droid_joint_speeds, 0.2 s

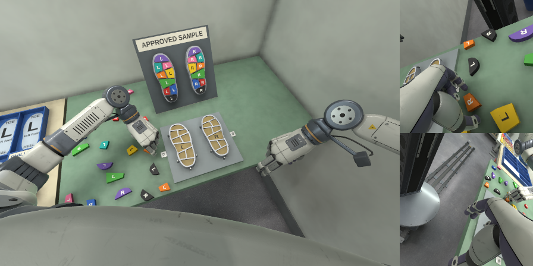R joints 66 63 -84 116 -70 68 104, 365 -188 107, 0 1 -100, -49 87 1, 86, tips 15 -4 124, 24 98 126, 6 98 126, -10 40 66, -22 39 60. L joints 20 47 -29 98 87 -97 -94, 396 262 20, 0 0 -100, 54 84 0, 33, tips 15 -14 125, 15 -80 125, 6 -44 74, -10 -40 66, -21 -39 60. Torso joints 727. Base. Head 10 57. Camera 119 12 625, 53 9 -84, 17 -99 0

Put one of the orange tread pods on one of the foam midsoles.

[0.00, 0.00, 0.00, 0.00, 0.00, 0.00, 0.00, 0.10, 0.000, 0.000, 0.000, 0.000, 0.000, 0.000, 0.000, 0.000, 0.000, 0.000, 0.000, 0.000, 0.000, 0.000, 0.000, -0.01, -0.02, -0.02, -0.05, -0.03, 0.03, -0.04, 0.66, 0.000, 0.000, 0.000, 0.000, 0.000, 0.000, 0.000, 0.000, 0.000, 0.000, 0.000, 0.000, 0.000, 0.000, 0.000, 0.000, 0.000, 0.000, 0.00, 0.00, 0.00]
